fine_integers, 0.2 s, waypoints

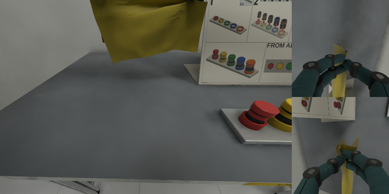R 479 -98 235, 35 0 -94, -94 -1 -35, 0, tips 0 0 144, 12 10 147, -12 16 144. L 465 96 231, 35 0 -94, 94 0 35, 0, tips 0 14 143, 12 1 143, -12 4 144. Base. Head 0 40. Camera 190 0 196, 77 0 -64, 0 -100 0
47941,-9827,23498,-20360,20208,-3647,0,0,-26,14407,1152,997,14687,-1151,1647,14447,46531,9597,23113,20239,20316,3605,0,0,1365,14269,1151,66,14287,-1151,415,14421,0,0,0,11,6993

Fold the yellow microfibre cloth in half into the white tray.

47976,-9863,23482,-20357,20210,-3640,0,0,1149,13766,1151,-279,14118,-1151,1277,14333,46563,9561,23102,20243,20318,3609,0,0,762,13951,1152,333,14149,-1151,1086,14045,-96,-1692,19,13,6992
